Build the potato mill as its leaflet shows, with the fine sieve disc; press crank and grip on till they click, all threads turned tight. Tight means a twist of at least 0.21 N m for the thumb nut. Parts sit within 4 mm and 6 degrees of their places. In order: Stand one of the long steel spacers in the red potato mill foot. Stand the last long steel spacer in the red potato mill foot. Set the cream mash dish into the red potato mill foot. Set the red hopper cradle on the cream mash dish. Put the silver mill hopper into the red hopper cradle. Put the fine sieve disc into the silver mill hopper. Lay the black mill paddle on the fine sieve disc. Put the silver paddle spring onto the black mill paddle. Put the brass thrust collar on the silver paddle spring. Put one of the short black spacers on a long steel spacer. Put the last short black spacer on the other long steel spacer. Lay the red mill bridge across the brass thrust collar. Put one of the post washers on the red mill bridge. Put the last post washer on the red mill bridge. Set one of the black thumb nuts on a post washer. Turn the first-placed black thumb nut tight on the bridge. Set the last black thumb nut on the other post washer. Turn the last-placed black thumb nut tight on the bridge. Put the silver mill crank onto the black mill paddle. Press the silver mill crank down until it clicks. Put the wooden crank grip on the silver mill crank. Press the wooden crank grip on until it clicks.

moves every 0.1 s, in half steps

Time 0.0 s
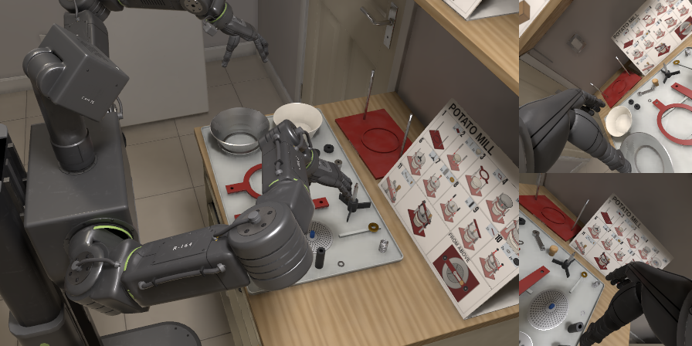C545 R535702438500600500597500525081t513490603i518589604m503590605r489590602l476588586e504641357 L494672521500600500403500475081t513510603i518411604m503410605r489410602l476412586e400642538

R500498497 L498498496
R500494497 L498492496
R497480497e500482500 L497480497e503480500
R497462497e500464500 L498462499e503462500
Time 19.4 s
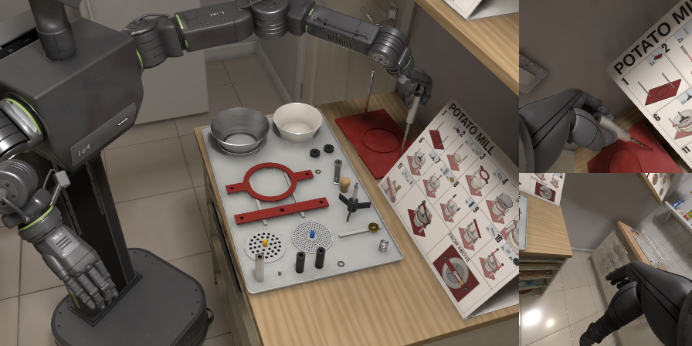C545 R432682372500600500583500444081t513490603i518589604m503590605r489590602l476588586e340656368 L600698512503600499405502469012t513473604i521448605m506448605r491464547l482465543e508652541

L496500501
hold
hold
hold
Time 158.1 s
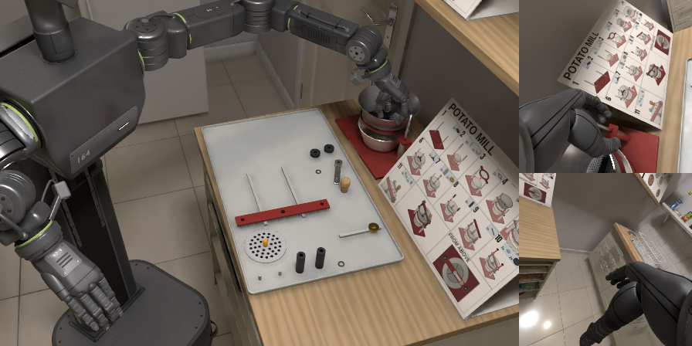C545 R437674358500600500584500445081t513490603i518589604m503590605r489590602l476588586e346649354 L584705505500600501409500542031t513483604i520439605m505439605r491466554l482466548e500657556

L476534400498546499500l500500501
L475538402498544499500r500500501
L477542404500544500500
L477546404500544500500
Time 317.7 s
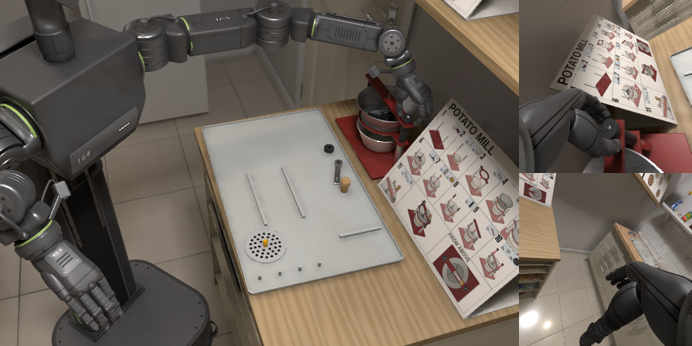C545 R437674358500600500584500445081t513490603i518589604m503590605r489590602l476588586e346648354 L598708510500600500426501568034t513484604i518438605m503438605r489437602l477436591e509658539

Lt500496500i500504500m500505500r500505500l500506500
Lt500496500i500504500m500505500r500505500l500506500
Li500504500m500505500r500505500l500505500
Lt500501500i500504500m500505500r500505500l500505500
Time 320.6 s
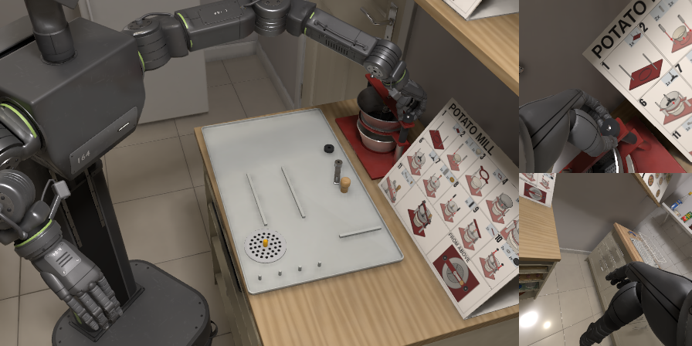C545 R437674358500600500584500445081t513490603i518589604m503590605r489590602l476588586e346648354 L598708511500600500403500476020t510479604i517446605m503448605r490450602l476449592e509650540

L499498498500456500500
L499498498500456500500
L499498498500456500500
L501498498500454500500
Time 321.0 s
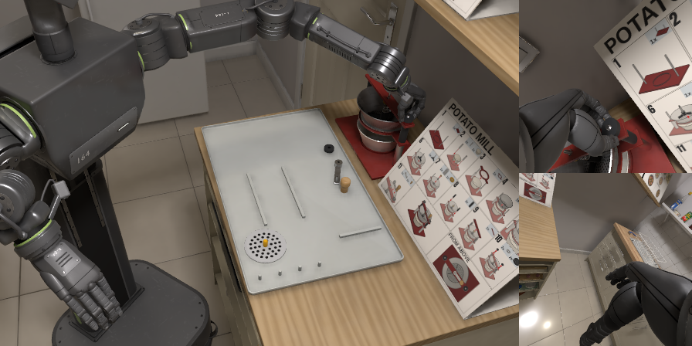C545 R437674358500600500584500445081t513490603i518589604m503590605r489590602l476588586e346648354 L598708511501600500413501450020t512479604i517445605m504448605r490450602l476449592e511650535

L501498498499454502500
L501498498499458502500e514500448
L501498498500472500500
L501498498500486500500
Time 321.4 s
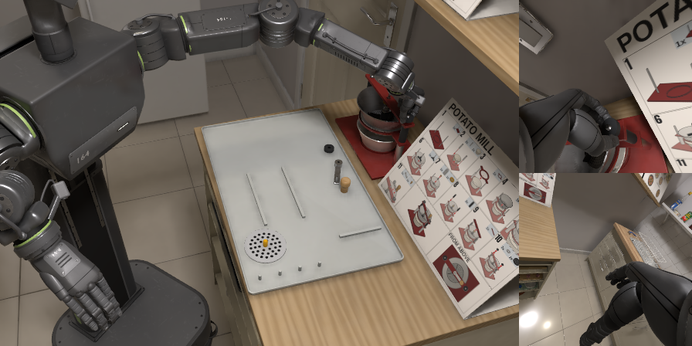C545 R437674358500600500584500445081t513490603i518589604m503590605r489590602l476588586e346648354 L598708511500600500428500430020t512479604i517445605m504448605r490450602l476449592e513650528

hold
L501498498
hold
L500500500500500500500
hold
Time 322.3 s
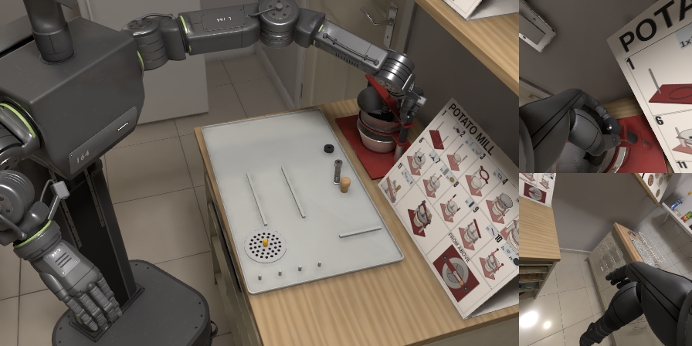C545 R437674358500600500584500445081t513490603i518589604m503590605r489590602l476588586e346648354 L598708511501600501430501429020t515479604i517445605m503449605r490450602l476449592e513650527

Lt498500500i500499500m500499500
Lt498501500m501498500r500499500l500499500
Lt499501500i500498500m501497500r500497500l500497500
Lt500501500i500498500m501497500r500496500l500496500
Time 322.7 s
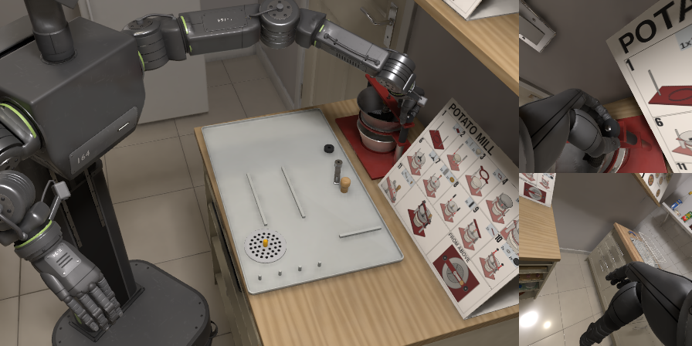C545 R437674358500600500584500445081t513490603i518589604m503590605r489590602l476588586e346648354 L598708511501600501430501429025t512482604i517443605m504447605r490450602l476448592e513650527

Lt501503499i500495500m500495500r500494500l500494500
Lt501508500i500490501m500487500r500489500l500487500
Lt501507500i500492500m500487500r500489500l500488500
Lt500504500m500492500r500489500l501491500
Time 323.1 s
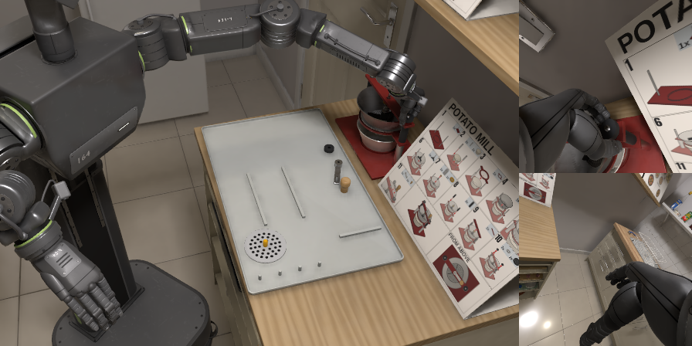C545 R437674358500600500583500445081t513490603i518589604m503590605r489590602l476588586e345648354 L598708511500600500430500429041t513488604i517435606m504435605r489439602l476436592e513650527

Lt500500501r500494500l501495500
Lt500499500
hold
L496496484
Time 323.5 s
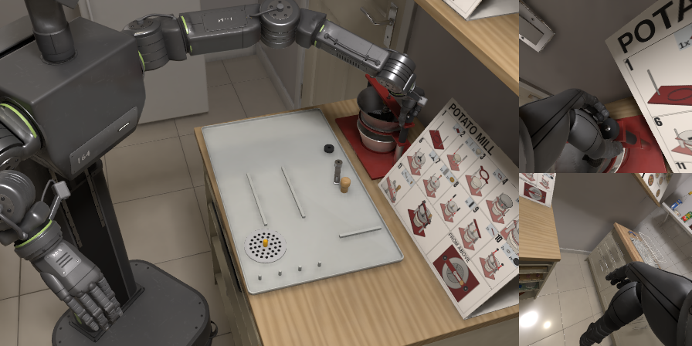C545 R437674358500600500584500445081t513490603i518589604m503590605r489590602l476588586e345648354 L598708511500600500430500429043t513488604i517434605m504433605r489433602l477431592e513650527

L495496465
L506496450
L520498450
L527498485m500502500
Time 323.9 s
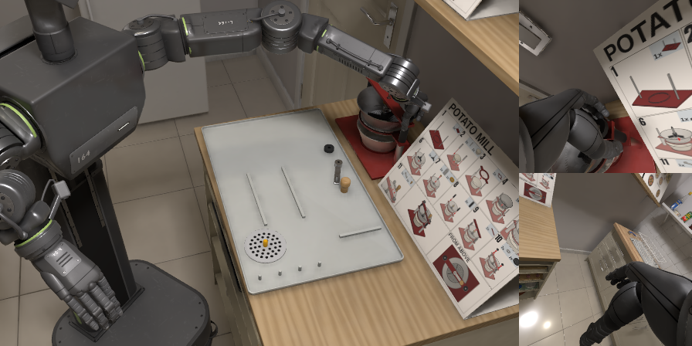C545 R437674359500600500584500445081t513490603i518589604m503590605r489590602l476588586e346648354 L599708505500600501430500429043t513488604i517434605m504431605r488430603l477431592e514651520

L525500528m500503500
L507500558m500501500r501504499
L487498563r500501500
L470496550
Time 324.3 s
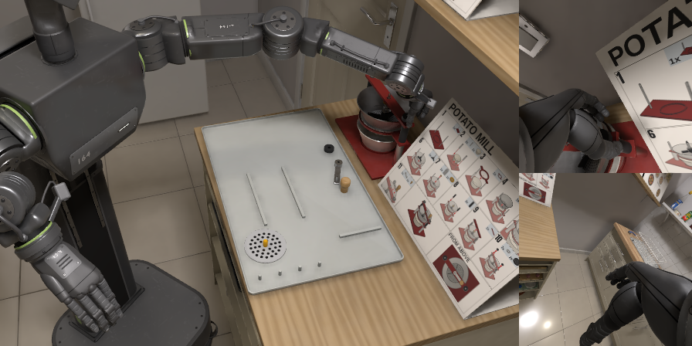C545 R437674358500600500583500445081t513490603i518589604m503590605r489590602l476588586e345648354 L602708511500600501430500429042t513488604i517434605m504434605r490433602l477431592e514652521

L461498535
L457500507t496497500e487482548
L457500476t495495500
L481498455t499498500
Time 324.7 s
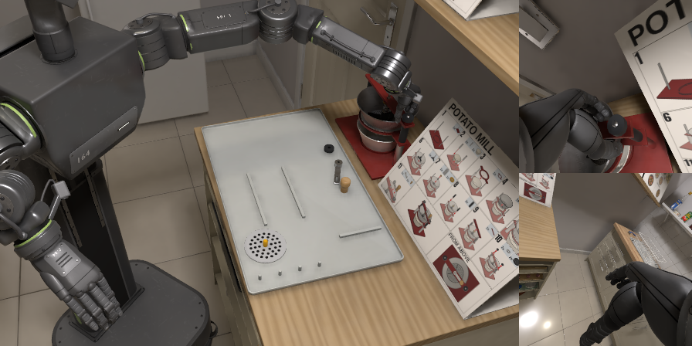C545 R437674358500600500584500445081t513490603i518589604m503590605r489590602l476588586e345648354 L595708513501600500430501429042t512488604i517434605m504434605r489433602l477431592e512649532

L511498451
L535498449i501500500
L540500447i501504500
L534498481
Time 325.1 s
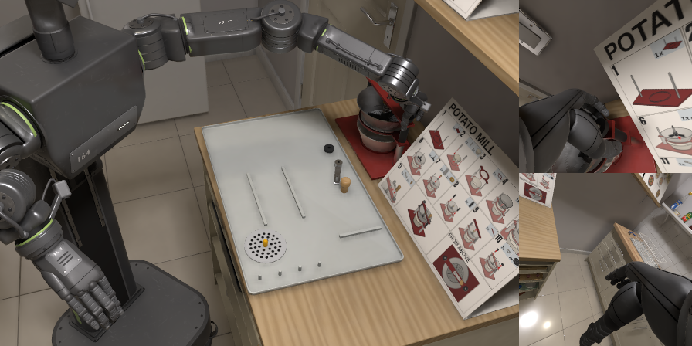C545 R437674359500600500584500445081t513490603i518589604m503590605r489590602l476588586e346648354 L599708505500600500430500429043t512488604i518433605m503431606r488430603l477431592e514651520

L525498528
L506498560
L486498565
L471498552
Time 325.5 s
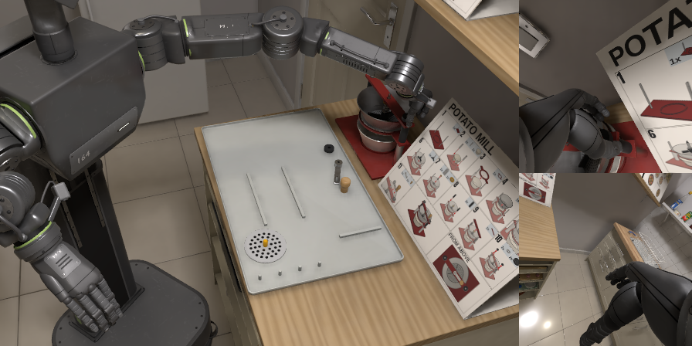C545 R437674358500600500584500445081t513490603i518589604m503590605r489590602l476588586e345648354 L602708511500600500430500429042t512488604i518434605m504433605r489433602l477431592e514652522

L463498535e484480564
L457500505
L455500475t494495500
L479498455t498498500
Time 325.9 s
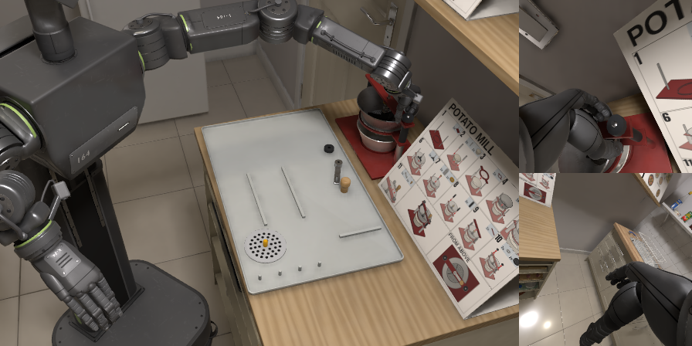C545 R437674358500600500584500445081t513490603i518589604m503590605r489590602l476588586e345648354 L595708513501600500430501429042t513488604i518434605m504433605r489433602l477431592e512649532

L513498452
L535498449t501500500
L542500447
L534498481
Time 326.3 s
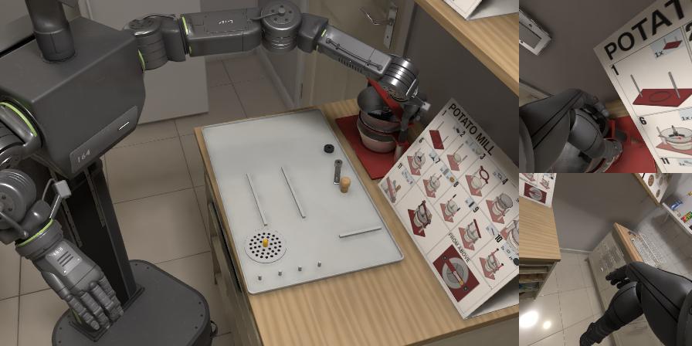C545 R437674359500600500584500445081t513490603i518589604m503590605r489590602l476588586e346648354 L599708505500600500430500429043t512488605i517434605m503431605r488430603l477431592e514651520

L525498528
L504496559
L486498565
L472498550
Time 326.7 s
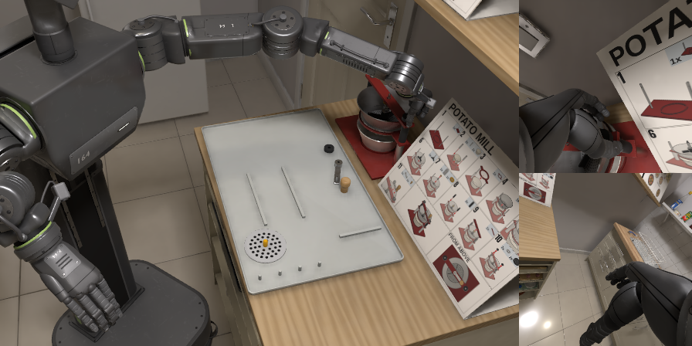C545 R437674358500600500584500445081t513490603i518589604m503590605r489590602l476588586e345648354 L602708511500600500430500429042t513488605i517434605m504433605r489433602l477431592e514652522

L465498536e485482562
L471500523t496497500e486484544
L481500516t494495500
hold
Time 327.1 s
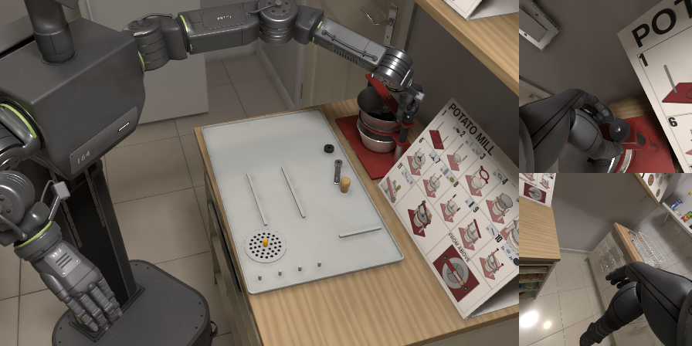C545 R437674358500600500584500445081t513490603i518589604m503590605r489590602l476588586e345648354 L597708516501600500430501429043t512489605i517434605m504433605r489433602l477431592e512650531

Lt500499500
hold
hold
hold
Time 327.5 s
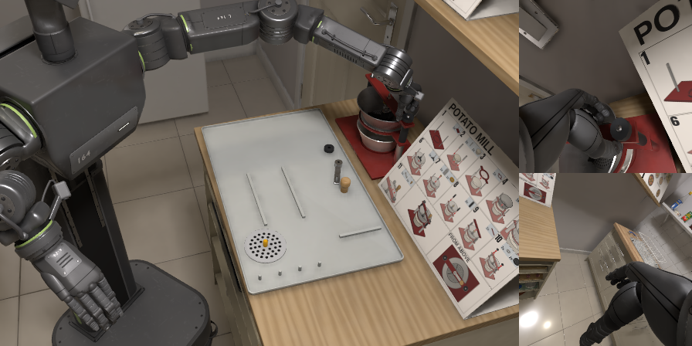C545 R437674358500600500584500445081t513490603i518589604m503590605r489590602l476588586e346648354 L597708516500600500430500429041t512488605i517434605m504433605r489433602l477431592e512650531

L501496482t500496500i500504500m500505500r500505500l500504500
L503496468498498499500t500495500i500505500l500505500
L503498468i500505500m500505500r500506500
Lt501495500i500505500m500505500r500506500l500505500
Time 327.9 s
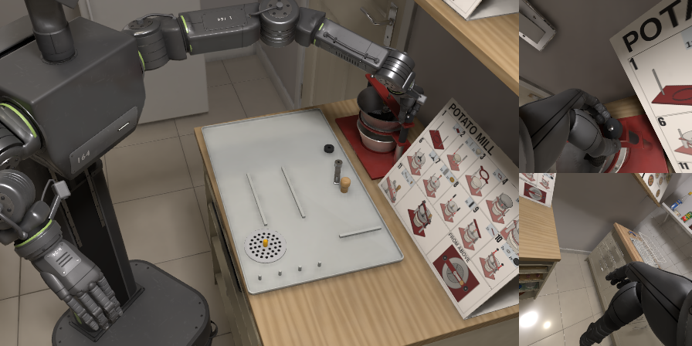C545 R437674358500600500584500445081t513490603i518589604m503590605r489590602l476588586e345648354 L598708511500600500430500429033t512484605i517438605m504438605r489438603l477435592e513650527

L499498496500500500500t500495500i500504500m500505500r500506500l500505500
Lt500495500i500504500m500505500r500506500l500505500
Lt500500499i500504500m500505500r500506500l500505500
Li500504500m500505500r500506500l500505500
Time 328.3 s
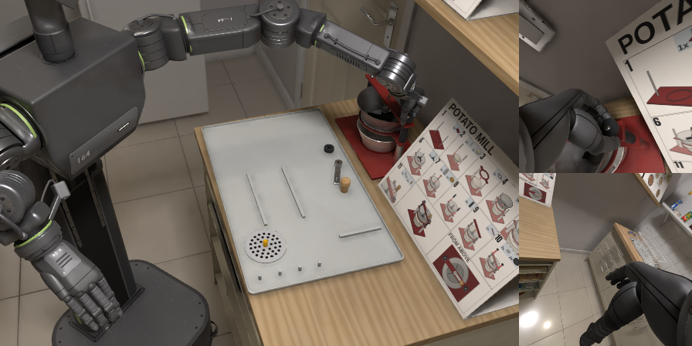C545 R437674358500600500584500445081t513490603i518589604m503590605r489590602l476588586e345648354 L598708511500600500430500428026t513481605i518442605m504444605r489445603l477441592e513650527

L498498501t500497500i501500500m500501500r500503500l500505500
Lt501485497i500504499m500502499l500504500
Lt502474493i499510497m500504498
Lt503468488i499515495m500508497
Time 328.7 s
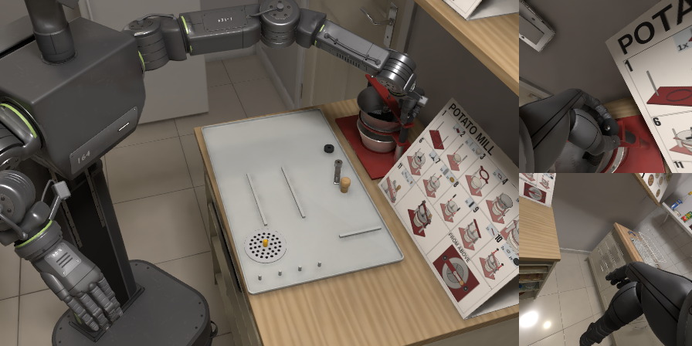C545 R437674358500600500584500445081t513490603i518589604m503590605r489590602l476588586e345648354 L598708511500600500430500429023t513479604i518443605m503444606r489448603l477447592e513650527

Lt502471489m500509496
Lt502471489i499517495m500511496r500502500l500502500
Lm501511496
L499498504500502500500t502471488l500501500
L499498504500516500500
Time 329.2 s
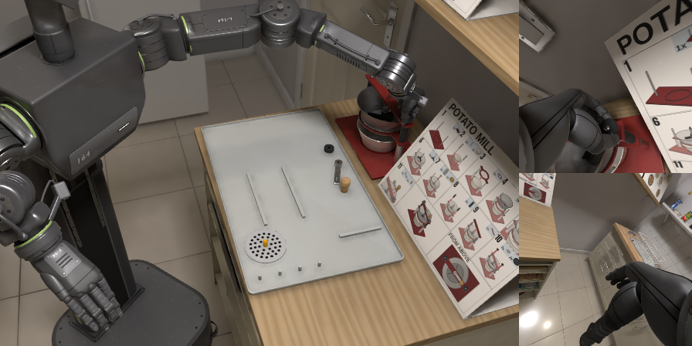C545 R437674358500600500584500445081t513490603i518589604m503590605r489590602l476588586e345648354 L598708510500600500429500429021t513478605i517444605m503444605r489450603l477449592e513650527

L499498504500530500500
L499498504500540500500
L499498504500544500500
L499498504500546500500t499471488
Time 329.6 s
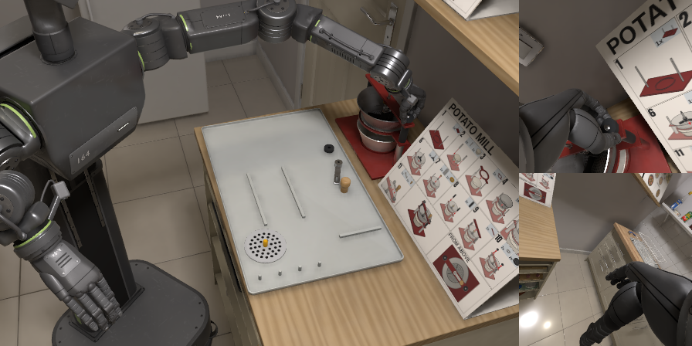C545 R437674358500600500584500445081t513490603i518589604m503590605r489590602l476588586e345648354 L598708511500600500414500448021t516478605i517444606m503445605r489450603l477448592e511650533

L499498502500546500500
L499498502498546499500
L499498502498546499500t497471488i501517494m501509496
L499498502499546498500e489496526
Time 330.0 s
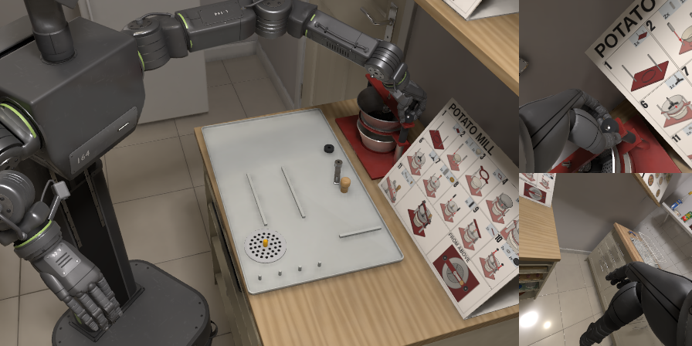C545 R437674358500600500584500445081t513490603i518589604m503590605r489590602l476588586e346648354 L598708511500600500403500474021t516478605i518444605m503445605r489450603l477448592e509650539

L499498502501544498500
L500498500500544500500t496471488i499516495
L502498501500546500500
L502498501498546499500
